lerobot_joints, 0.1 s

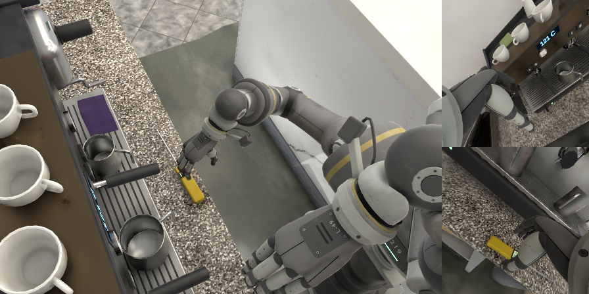R joints -10 54 44 133 74 -92 16, 381 -384 101, -1 13 -99, 100 7 0, 62, tips 12 2 104, 18 77 105, 3 77 105, -10 77 102, -24 79 90. L joints 156 8 -91 69 -69 101 -118, 430 -51 526, 0 0 -100, -100 0 0, 81, tips 13 10 103, 18 -89 104, 3 -89 105, -11 -90 102, -24 -88 86. Torso joints 291. Camera 574 4 986, -26 -42 -87, -89 45 6
{"right_j1.pos": -10.4, "right_j2.pos": 54.3, "right_j3.pos": 44.0, "right_j4.pos": 132.8, "right_j5.pos": 73.6, "right_j6.pos": -92.4, "right_j7.pos": 16.3, "right_grip.pos": 76, "right_thumb_x.pos": 12.0, "right_thumb_y.pos": 2.4, "right_thumb_z.pos": 104.3, "right_index_x.pos": 17.7, "right_index_y.pos": 76.5, "right_index_z.pos": 105.2, "right_middle_x.pos": 3.4, "right_middle_y.pos": 76.7, "right_middle_z.pos": 105.3, "right_ring_x.pos": -10.4, "right_ring_y.pos": 77.1, "right_ring_z.pos": 102.2, "right_little_x.pos": -23.7, "right_little_y.pos": 78.8, "right_little_z.pos": 90.4, "left_j1.pos": 155.7, "left_j2.pos": 8.4, "left_j3.pos": -91.0, "left_j4.pos": 68.7, "left_j5.pos": -68.9, "left_j6.pos": 100.6, "left_j7.pos": -117.8, "left_grip.pos": 100, "left_thumb_x.pos": 12.6, "left_thumb_y.pos": 10.3, "left_thumb_z.pos": 103.3, "left_index_x.pos": 17.7, "left_index_y.pos": -89.0, "left_index_z.pos": 104.3, "left_middle_x.pos": 3.3, "left_middle_y.pos": -89.5, "left_middle_z.pos": 105.3, "left_ring_x.pos": -10.5, "left_ring_y.pos": -90.1, "left_ring_z.pos": 102.1, "left_little_x.pos": -23.6, "left_little_y.pos": -87.9, "left_little_z.pos": 85.7, "t1.pos": 291.4}

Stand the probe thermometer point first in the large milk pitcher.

{"right_j1.pos": -11.5, "right_j2.pos": 51.3, "right_j3.pos": 37.8, "right_j4.pos": 129.1, "right_j5.pos": 67.9, "right_j6.pos": -85.9, "right_j7.pos": 12.0, "right_grip.pos": 77, "right_thumb_x.pos": 12.2, "right_thumb_y.pos": 2.1, "right_thumb_z.pos": 104.3, "right_index_x.pos": 17.6, "right_index_y.pos": 76.7, "right_index_z.pos": 105.2, "right_middle_x.pos": 3.4, "right_middle_y.pos": 76.8, "right_middle_z.pos": 105.3, "right_ring_x.pos": -10.5, "right_ring_y.pos": 77.6, "right_ring_z.pos": 102.2, "right_little_x.pos": -23.7, "right_little_y.pos": 78.8, "right_little_z.pos": 90.5, "left_j1.pos": 155.7, "left_j2.pos": 8.4, "left_j3.pos": -91.0, "left_j4.pos": 68.7, "left_j5.pos": -68.9, "left_j6.pos": 100.6, "left_j7.pos": -117.8, "left_grip.pos": 100, "left_thumb_x.pos": 12.6, "left_thumb_y.pos": 10.3, "left_thumb_z.pos": 103.3, "left_index_x.pos": 17.7, "left_index_y.pos": -89.0, "left_index_z.pos": 104.3, "left_middle_x.pos": 3.3, "left_middle_y.pos": -89.5, "left_middle_z.pos": 105.3, "left_ring_x.pos": -10.5, "left_ring_y.pos": -90.1, "left_ring_z.pos": 102.1, "left_little_x.pos": -23.6, "left_little_y.pos": -87.9, "left_little_z.pos": 85.7, "t1.pos": 291.6}
